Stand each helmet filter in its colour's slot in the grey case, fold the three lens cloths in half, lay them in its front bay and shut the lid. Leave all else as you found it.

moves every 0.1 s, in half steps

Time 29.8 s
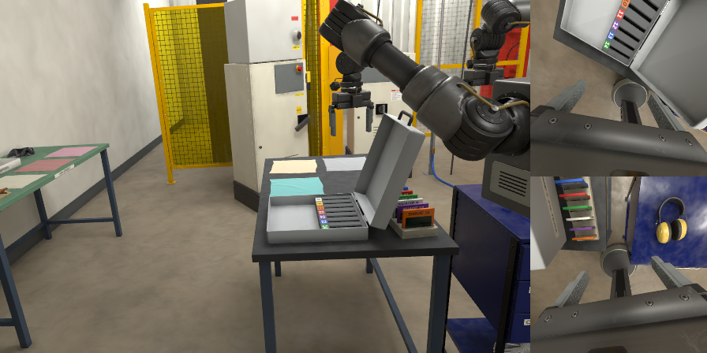C518 R666561571500600500597500524110e726490556 L563571565500600500597500523110e547493505

hold
R502500499501498502500
R504498499501494502493e510492494
R509496498504486505500e521484488
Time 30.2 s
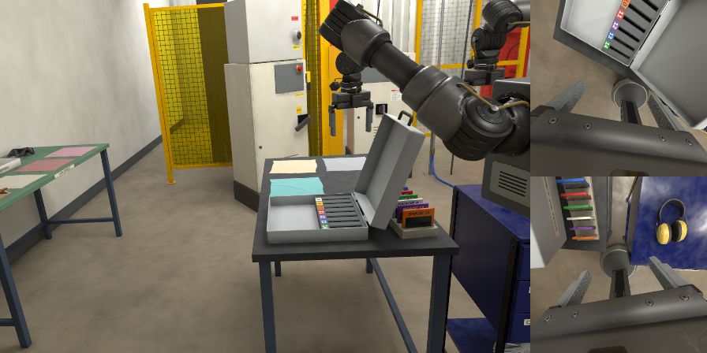C518 R667561571499600501596501527103e727490556 L563571565500600500597500523110e547493505

R510494497505480509494e535478483
R513492494506474510500e544478481
R516492494508470512494e549478477
R518492493508468512500e553486482
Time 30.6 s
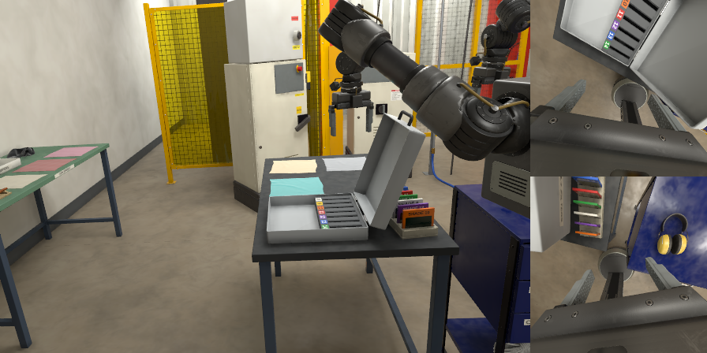C518 R669560570491600505589506544091e735485552 L563571565500600500597500523110e547493505

R516490494506468513494e555496487
R516490494506468513500
R516492494508468512494
R516492491508468512500
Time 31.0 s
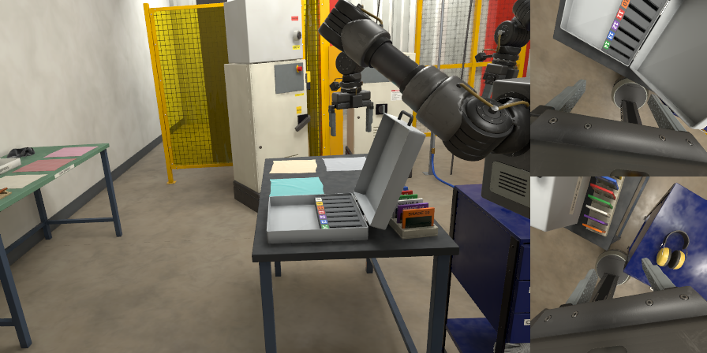C518 R673558569481598506576510564079e746485550 L563571565500600500597500523110e547493505

R516492491508468512494
R515492493508468512500
R516492494508468512494
R516492491508468512500
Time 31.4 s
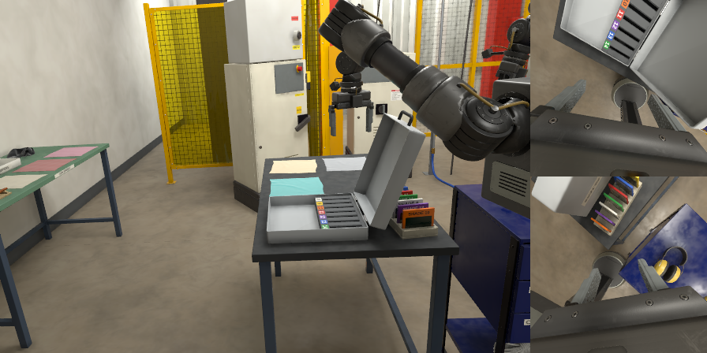C518 R676556567472596506559512580067e756488549 L563571565500600500597500523110e547493505

R516490491506468513494
R516490491506468513500
R516490491508468512494e548516488
R516492491508468512500e544514487
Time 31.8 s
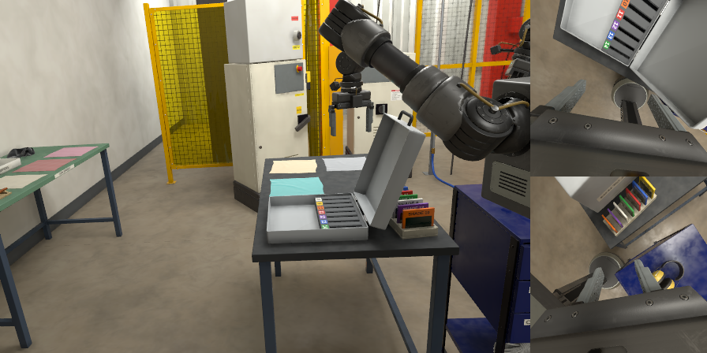C518 R679554566462592504538512592055e766492547 L563571565500600500597500523110e547493505

R516492491508468512494
R516492491508468512500
R516490491508468512494
R518490490508468512500
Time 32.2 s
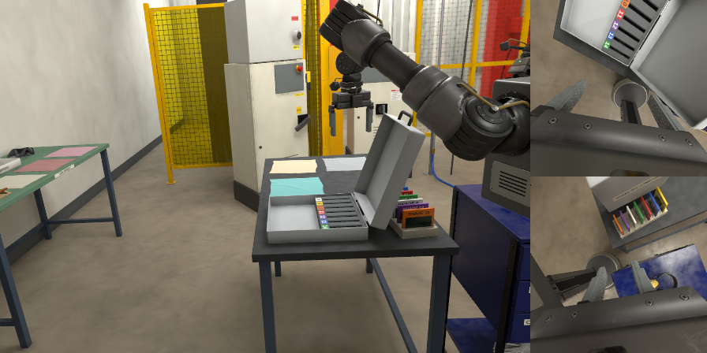C518 R682553564454589499516509598043e774496545 L563571565500600500597500523110e547493505

R517490489508468512494
R518492490508466512500
R518492490506468513495
R516492491506470513500
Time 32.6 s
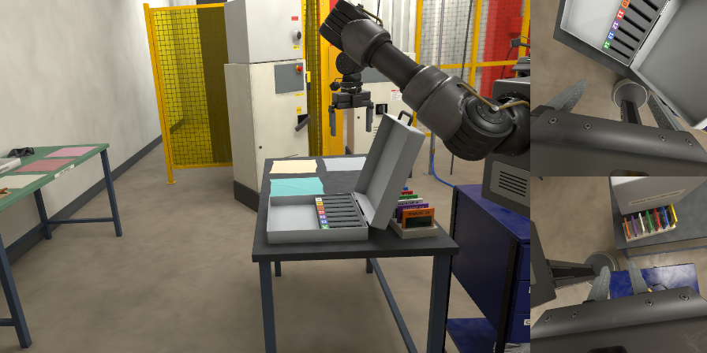C518 R686551562447585492492504600032e782501543 L563571565500600500597500523110e547493505

R515492490506472510500
R512492492505476509500
R509494495504484507500
R505496496503490503500
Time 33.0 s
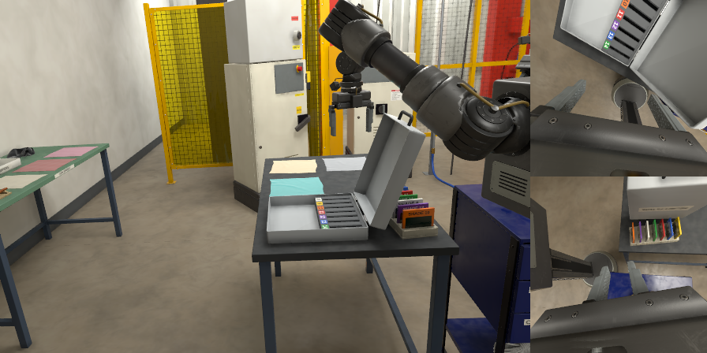C518 R688550560444582487477500597032e786504542 L563571565500600500597500523110e547493505

R502498499501496502497
R500500500500500500497
R500500500500500500497
hold
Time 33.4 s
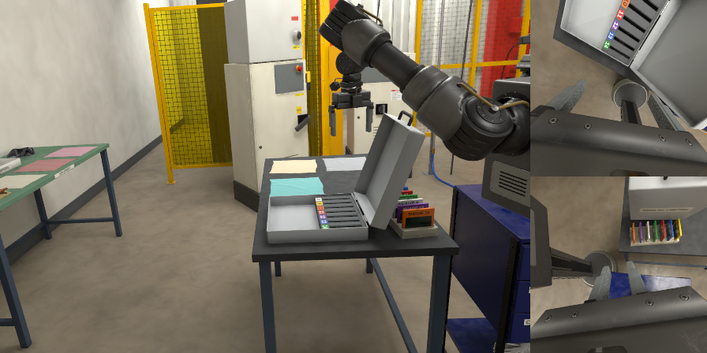C518 R689549560444582487476500597029e786504542 L563571565500600500597500523110e547493505

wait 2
B500500501
B500500505
B500500514
B500500525
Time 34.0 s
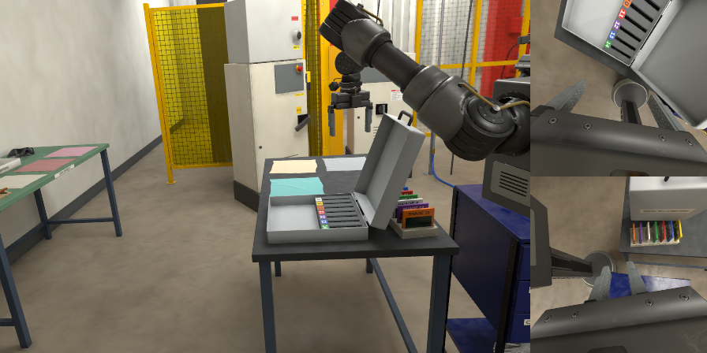C518 R687549561444582486475500597029e784504544 L561571564500600500597500525110e546493503

R494500500e497492497 L496500498 B500500534
L495500497 B500500542
B500500550
B500500558
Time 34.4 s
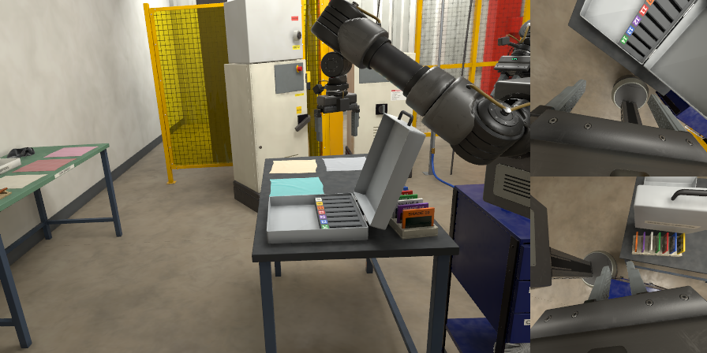C518 R672549562446582479463500593029e772503556 L547571549500600500593500537110e540493488

B500500565
R499500498 L500500497 B500500571
B500500575
L497500497 B500500579
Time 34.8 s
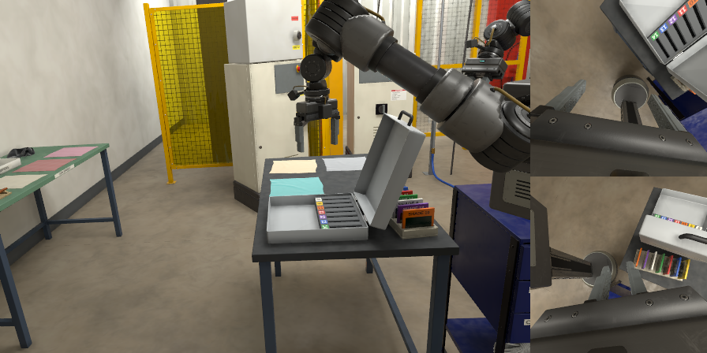C518 R649550561452582468445500583029e747503575 L529571522500600500583500555110e534493460

B500500580
B500500583
B500500583
B500500581
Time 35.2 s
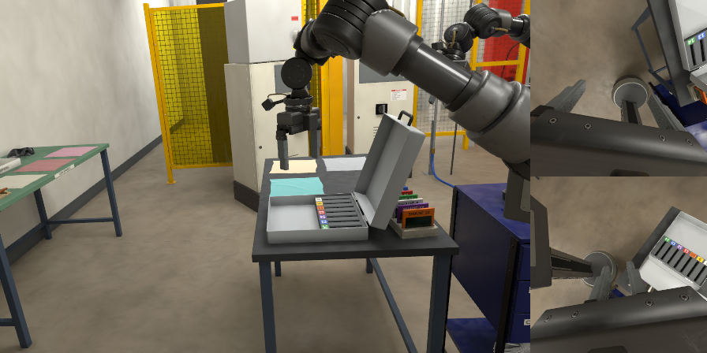C518 R622550552461582458426500567029e713503591 L515571486500600500568500574110e535493427

B500500579
B500500576
B500500572
B500500566
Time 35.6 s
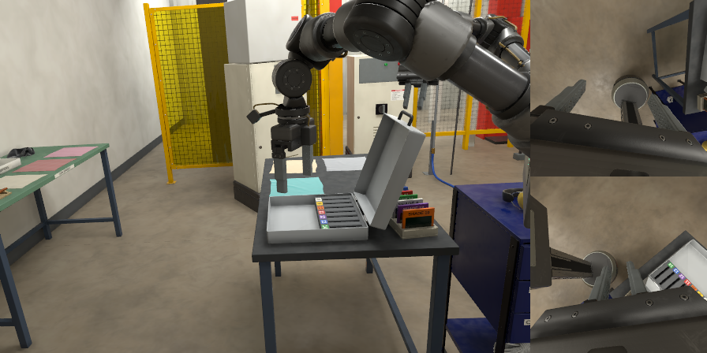C518 R599550539472582450413500549029e680503597 L510571450500600500549500587110e543493397

B500500560
B500500552
B500500544
R503500503 L501500504 B500500535
